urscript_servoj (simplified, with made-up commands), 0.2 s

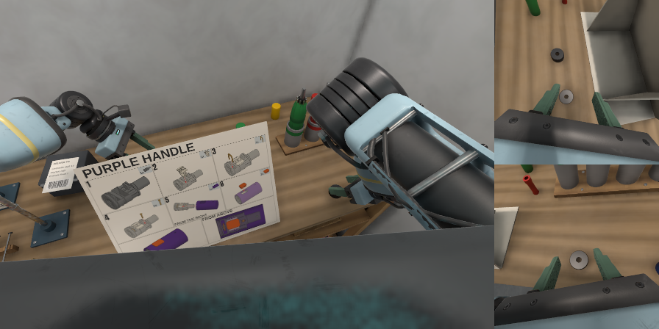R joints 99 -19 139 107 -38 -72 36, 447 -312 56, 53 30 -79, 49 -87 0, 62. L joints 78 40 -83 61 -66 68 -85, 545 252 117, -5 -55 -83, -100 7 1, 62. Torso joints 502. Base. Head -4 54. Camera 107 -5 657, 59 -4 -81, -7 -100 0
right: servoj([1.7228, -0.3252, 2.4175, 1.8599, -0.6597, -1.2588, 0.6253])
right: rq_move(110)
left: servoj([1.3648, 0.7043, -1.4569, 1.0639, -1.1593, 1.1808, -1.4789])
left: rq_move(112)
set_torso([0.502])
set_base([0.000, 0.000, 0.0000])
set_head([-0.0742, 0.9435])

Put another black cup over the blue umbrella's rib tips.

right: servoj([1.7234, -0.3248, 2.4174, 1.8602, -0.6601, -1.2582, 0.6265])
left: servoj([1.2664, 0.6651, -1.4122, 0.9280, -1.1118, 1.0921, -1.5338])
set_base([0.000, 0.000, 0.0002])
